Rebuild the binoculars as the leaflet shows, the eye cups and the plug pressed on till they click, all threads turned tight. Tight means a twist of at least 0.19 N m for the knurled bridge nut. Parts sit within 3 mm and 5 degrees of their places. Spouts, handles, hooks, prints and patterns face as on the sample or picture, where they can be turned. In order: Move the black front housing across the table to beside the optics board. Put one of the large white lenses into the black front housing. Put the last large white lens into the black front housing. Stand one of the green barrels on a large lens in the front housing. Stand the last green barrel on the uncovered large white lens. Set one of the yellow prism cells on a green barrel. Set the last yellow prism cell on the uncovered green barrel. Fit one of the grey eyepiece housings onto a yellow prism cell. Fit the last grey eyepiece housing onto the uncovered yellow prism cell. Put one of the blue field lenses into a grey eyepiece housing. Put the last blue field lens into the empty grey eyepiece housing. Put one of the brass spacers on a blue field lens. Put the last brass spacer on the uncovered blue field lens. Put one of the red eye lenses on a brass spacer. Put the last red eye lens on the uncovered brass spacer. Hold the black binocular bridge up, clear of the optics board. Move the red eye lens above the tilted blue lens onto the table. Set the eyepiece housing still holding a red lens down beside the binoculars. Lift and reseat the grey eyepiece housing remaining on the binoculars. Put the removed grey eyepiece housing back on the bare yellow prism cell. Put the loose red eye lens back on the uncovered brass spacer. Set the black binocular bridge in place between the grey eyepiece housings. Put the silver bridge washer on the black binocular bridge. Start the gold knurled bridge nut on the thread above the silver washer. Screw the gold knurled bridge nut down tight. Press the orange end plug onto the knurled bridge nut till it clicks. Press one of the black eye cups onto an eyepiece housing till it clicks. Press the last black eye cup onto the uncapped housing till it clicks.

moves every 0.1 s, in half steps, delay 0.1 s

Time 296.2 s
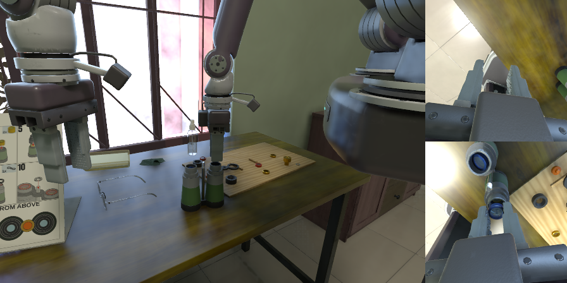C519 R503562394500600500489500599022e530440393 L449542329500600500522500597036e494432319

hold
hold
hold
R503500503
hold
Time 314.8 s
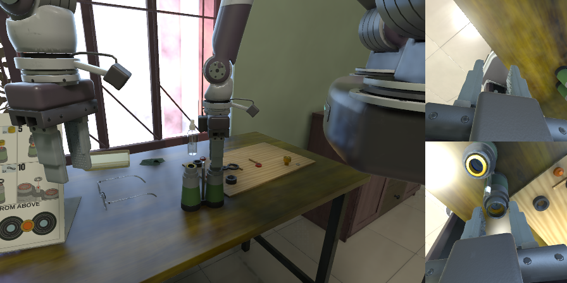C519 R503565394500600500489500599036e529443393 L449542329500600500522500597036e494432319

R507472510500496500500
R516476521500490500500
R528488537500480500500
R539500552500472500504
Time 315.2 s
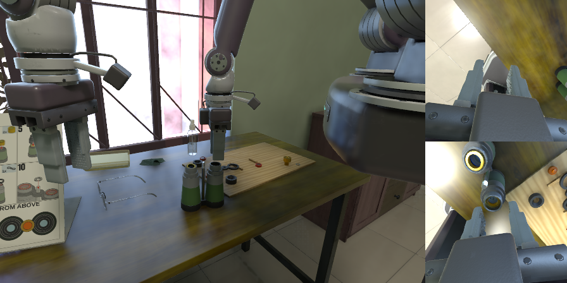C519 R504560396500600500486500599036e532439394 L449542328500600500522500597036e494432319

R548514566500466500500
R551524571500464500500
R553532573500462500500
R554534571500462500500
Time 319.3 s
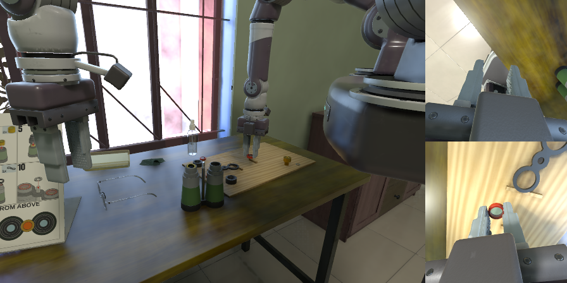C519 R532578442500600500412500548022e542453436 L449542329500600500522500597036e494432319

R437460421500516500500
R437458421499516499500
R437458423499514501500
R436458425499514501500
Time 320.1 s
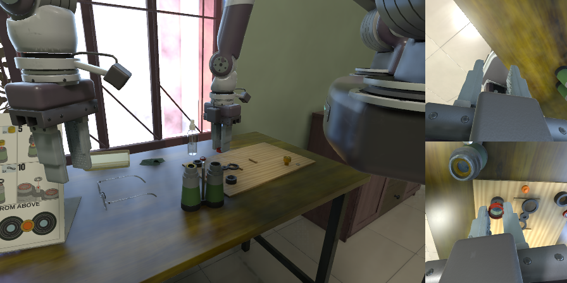C519 R505561410501600501425500566022e531440405 L449542329500600500522500597036e494432319

R432480424499514501500
R438492429499514501500
R446504440499512501500
R461514454499510501500
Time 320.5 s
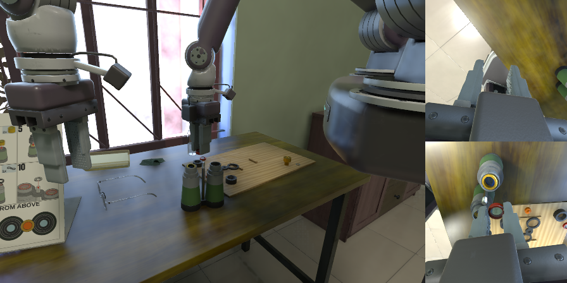C519 R492558395500600501432500573022e528440394 L449542329500600500522500597036e494432319

R478518474
R493518490
hold
hold
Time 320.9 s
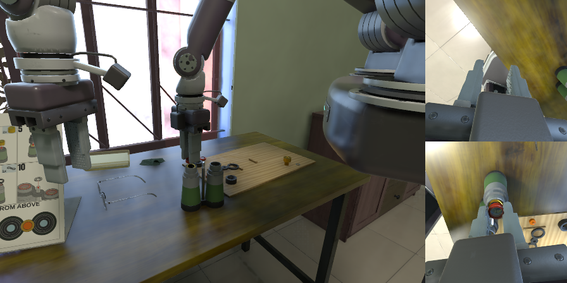C519 R487561390500600500434500575022e525445389 L449542329500600500522500597036e494432319

R501500501
hold
hold
R504504501
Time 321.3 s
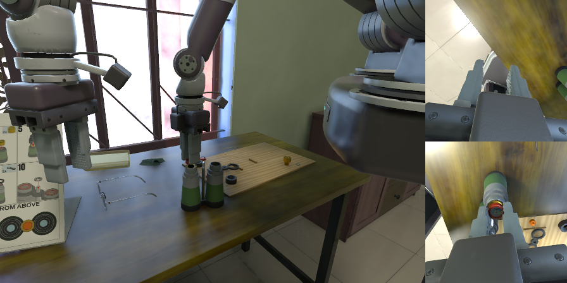C519 R487562390500600500434500575022e525446389 L449542328500600500522500597036e494432319

R506512500
R506514500
R503512500500500500514
hold
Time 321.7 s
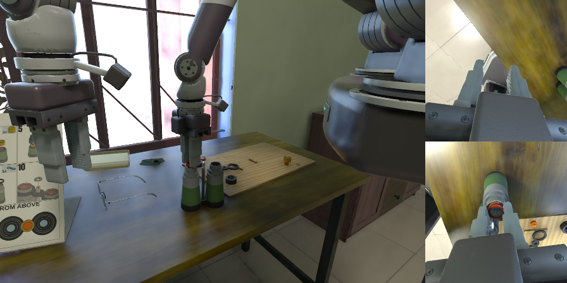C519 R487564390500600500434500575023e524447389 L449542329500600500522500597036e494432319

hold
R501498501
hold
R503486503
R503476506
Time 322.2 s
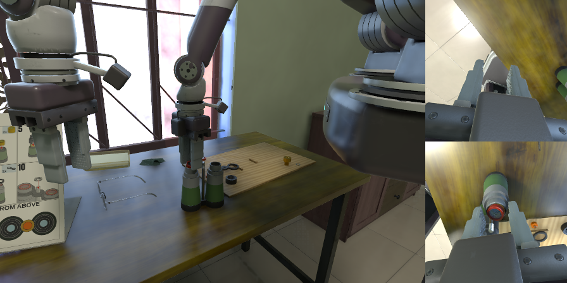C519 R487565390500600500434500575036e524448389 L449542329500600500522500597036e494432319

R504468525
R506470549
R508486578
R507506596500500500504
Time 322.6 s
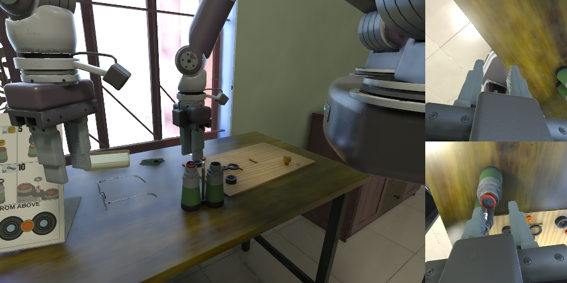C519 R488559395500600500434500575036e526444393 L449542328500600500522500597036e494432319

R509526603
R509536600
R509542600
R510542599
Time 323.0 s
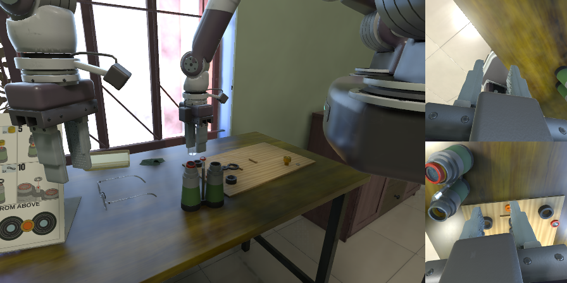C519 R489564415500600499434501575040e526448406 L449542329500600500522500597036e494432319

R510542599
R509542600
R507542602
R509542600
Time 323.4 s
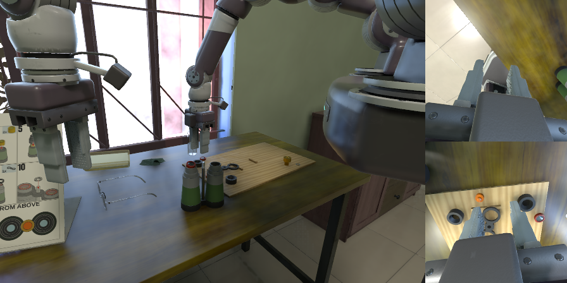C519 R490573436500600499434501575040e526458420 L449542329500600500522500597036e494432319

R508542597
R508540592
R506534576
R505528559
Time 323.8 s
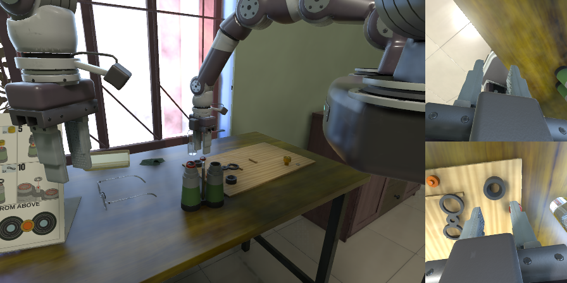C519 R492581456500600499434501575040e529471432 L449542329500600500522500597036e494432319

R504522537
R502518515
R502510504
hold
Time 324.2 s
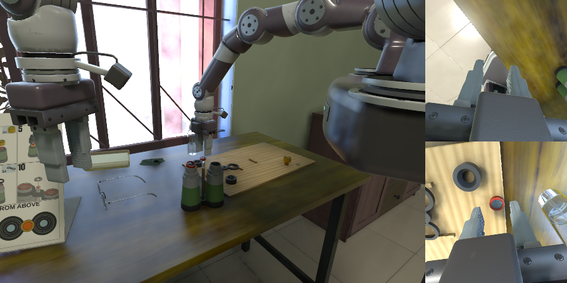C519 R493587465500600500434500575040e531479436 L449542329500600500522500597036e494432319

hold
hold
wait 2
R500508497
R500518497
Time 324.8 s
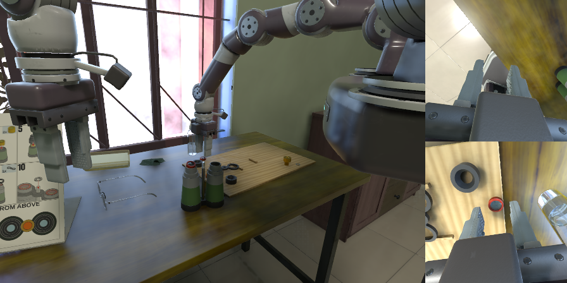C519 R492587465500600500434500575040e531479436 L449542329500600500522500597036e494432319

R500522497
R501516499
R503508500
hold
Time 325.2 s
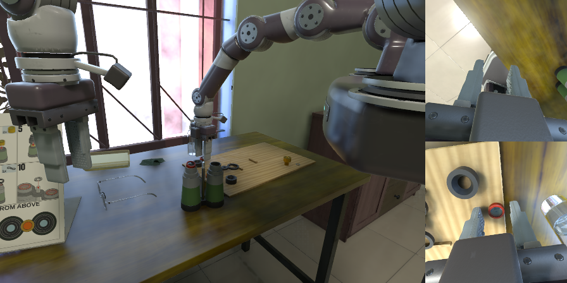C519 R492591465500600500434500575040e531484436 L449542329500600500522500597036e494432319

hold
R501498499500500500460
hold
hold
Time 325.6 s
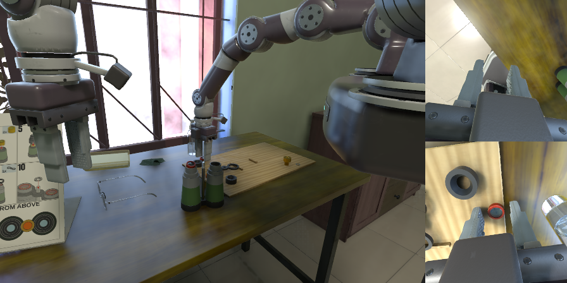C519 R492592465500600500434500575028e531484436 L449542329500600500522500597036e494432319

hold
R501496499
R501484499
R502470491
R507454469
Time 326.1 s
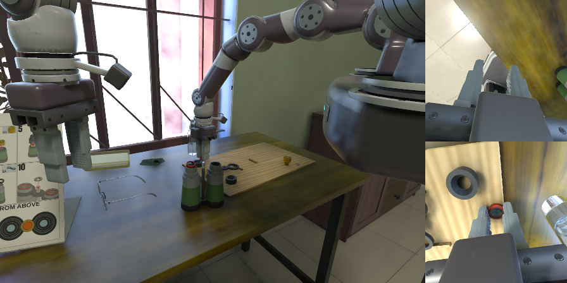C519 R492591465500600500434500575022e531483436 L449542329500600500522500597036e494432319

R512444443
R515442416
R517448402
R518450394
